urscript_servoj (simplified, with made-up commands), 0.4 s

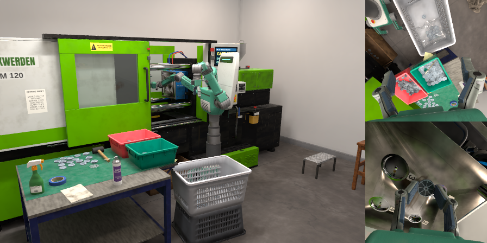R joints 133 30 -48 63 -65 81 136, 634 -694 1187, 94 33 0, -11 32 94, 34. L joints 153 -10 -64 89 28 -88 -62, 371 539 1225, 0 0 -100, 0 100 0, 116. Torso joints 256. Base. Camera 1053 2690 1548, -25 -94 -23, -97 25 0
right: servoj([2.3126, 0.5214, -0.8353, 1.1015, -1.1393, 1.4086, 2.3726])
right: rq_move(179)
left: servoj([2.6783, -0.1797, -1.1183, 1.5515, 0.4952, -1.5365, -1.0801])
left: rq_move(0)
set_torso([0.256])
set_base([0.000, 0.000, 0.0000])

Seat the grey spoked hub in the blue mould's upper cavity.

right: servoj([2.2820, 0.5280, -0.8159, 1.0621, -1.1317, 1.3925, 2.3839])
right: rq_move(200)
set_base([0.000, 0.000, -0.0001])
